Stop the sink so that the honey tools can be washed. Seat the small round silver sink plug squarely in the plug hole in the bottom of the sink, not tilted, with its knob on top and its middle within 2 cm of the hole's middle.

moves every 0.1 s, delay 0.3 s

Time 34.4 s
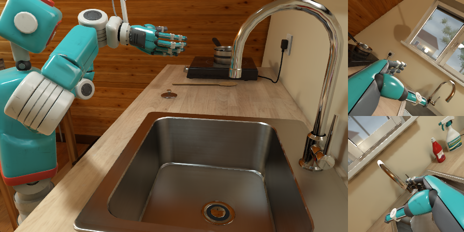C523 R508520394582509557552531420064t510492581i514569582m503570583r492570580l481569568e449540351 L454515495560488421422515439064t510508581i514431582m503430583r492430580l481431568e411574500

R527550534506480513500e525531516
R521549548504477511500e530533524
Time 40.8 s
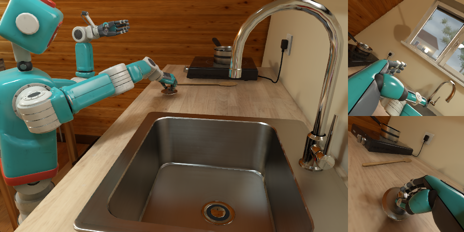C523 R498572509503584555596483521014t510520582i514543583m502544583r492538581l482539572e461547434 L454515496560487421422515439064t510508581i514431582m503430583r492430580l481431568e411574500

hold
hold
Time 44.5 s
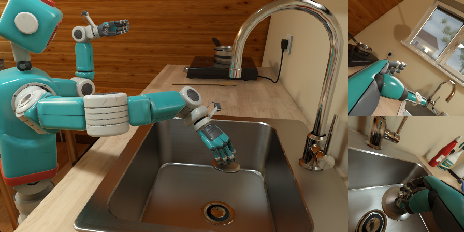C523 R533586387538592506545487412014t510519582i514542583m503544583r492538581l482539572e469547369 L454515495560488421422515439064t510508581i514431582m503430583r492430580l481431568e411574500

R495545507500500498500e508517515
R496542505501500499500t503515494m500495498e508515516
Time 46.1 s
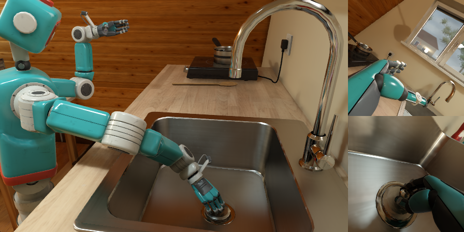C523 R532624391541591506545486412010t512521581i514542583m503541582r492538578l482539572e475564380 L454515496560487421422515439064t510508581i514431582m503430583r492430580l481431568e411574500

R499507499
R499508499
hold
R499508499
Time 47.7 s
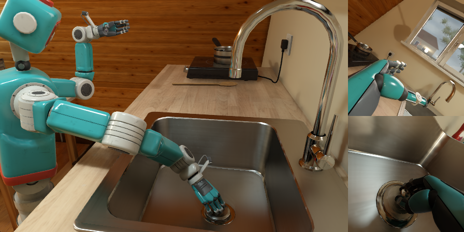C523 R532625391541591506545486412010t512522581i515542582m503541580r493539576l482540572e475564380 L454515496560487421422515439064t510508581i514431582m503430583r492430580l481431568e411574500

R496475498t498492500i499504500m500505501l500507500
R494466497t499498500
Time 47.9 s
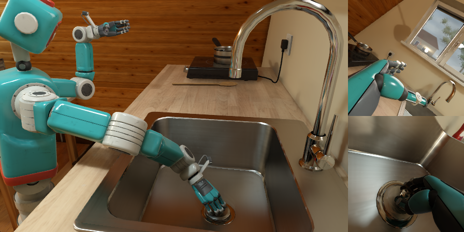C523 R532624391541591507545487412020t512517582i515546582m503546582r493543578l481545572e474563380 L454515496560488421422514439064t510508581i514431582m503430583r492430580l481431568e411574500

R492456496r500501500
R489449495
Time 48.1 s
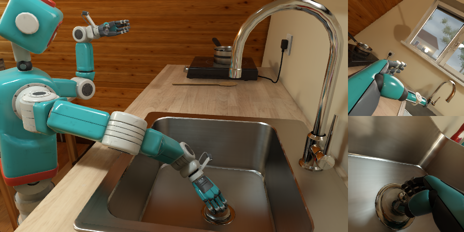C523 R531618391541591507545487411032t511509582i514550582m503552583r492551580l481551572e474561377 L454515495560488421422515439064t510508581i514431582m503430583r492430580l481431568e411574500

R486447493
R485449492
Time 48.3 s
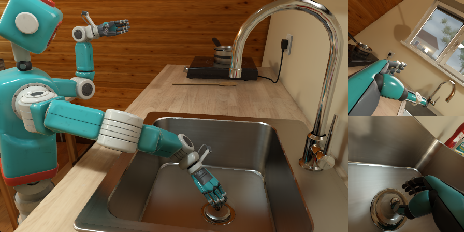C523 R530611390541591507545487411031t510510582i514550582m503551583r492551580l481552572e472557372 L454515495560488421422515439064t510508581i514431582m503430583r492430580l481431568e411574500

R485454493
R487462494
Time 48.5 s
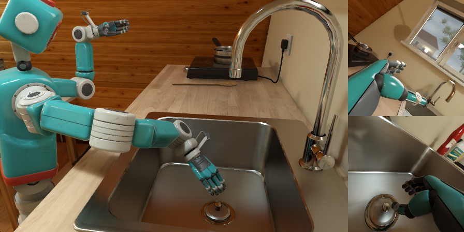C523 R527597388541591507545487411031t510510582i514550582m503551583r492551580l481552572e469555367 L454515495560488421422515439064t510508581i514431582m503430583r492430580l481431568e411574500

R491478496
R496492498
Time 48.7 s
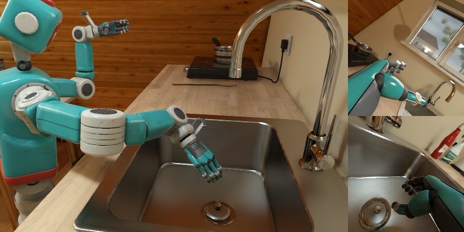C523 R524588387541591507545487411031t510510582i514550582m503551583r492551580l481552572e466554362 L454515495560487421422515439064t510508581i514431582m503430583r492430580l481431568e411574500

hold
hold
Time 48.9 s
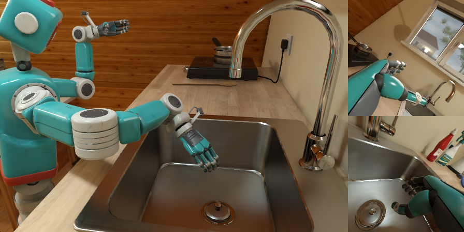C523 R523584386541591507545487411031t510510582i514550582m503551583r492551580l481552572e464553361 L454515495560487421422515439064t510508581i514431582m503430583r492430580l481431568e411574500

hold
hold
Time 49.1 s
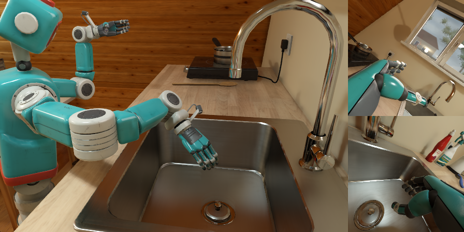C523 R523584386541591507545487411031t510510582i514550582m503551583r492551580l481552572e464553361 L454515495560488421422515439064t510508581i514431582m503430583r492430580l481431568e411574500

hold
hold
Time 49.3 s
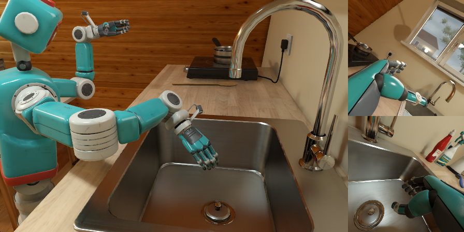C523 R523584386541591507544487411031t510510582i514550582m503551583r492551580l481552572e464553361 L454515495560488421422515439064t510508581i514431582m503430583r492430580l481431568e411574500

hold
hold
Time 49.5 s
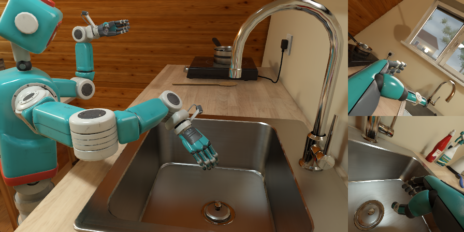C523 R523584386541591507544487411031t510510582i514550582m503551583r492551580l481552572e464553361 L454515495560488421422515439064t510508581i514431582m503430583r492430580l481431568e411574500

hold
hold
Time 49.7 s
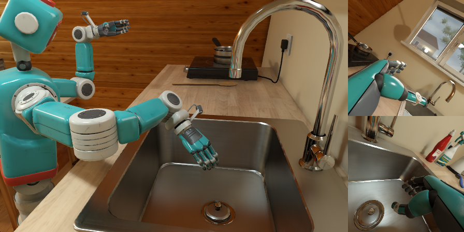C523 R523584386541591507544487411031t510510582i514550582m503551583r492551580l481552572e464553361 L454515495560488421422515439064t510508581i514431582m503430583r492430580l481431568e411574500

hold
hold
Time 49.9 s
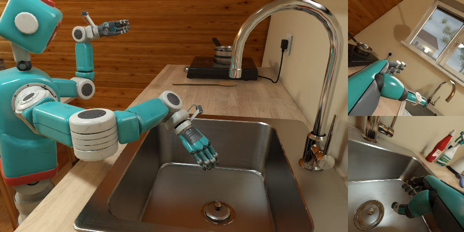C523 R523584386541591507544487411031t510510582i514550582m503551583r492551580l481552572e464553361 L454515495560488421422515439064t510508581i514431582m503430583r492430580l481431568e411574500

done
